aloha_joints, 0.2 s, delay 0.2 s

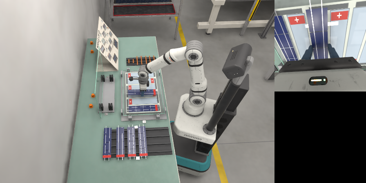R joints -4 10 126 1 42 -17, 459 33 56, 3 2 -100, 35 -94 0, 51. Torso joints 425. Base. Camera 203 972 1322, 18 -58 -79, -95 -30 0
[-0.074, 0.178, 2.193, 0.021, 0.737, -0.301, 0.47, 0.425, 0.000, 0.000, 0.000]

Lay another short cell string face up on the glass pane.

[-0.069, 0.190, 2.224, 0.031, 0.675, -0.314, 0.43, 0.425, 0.000, 0.000, 0.000]
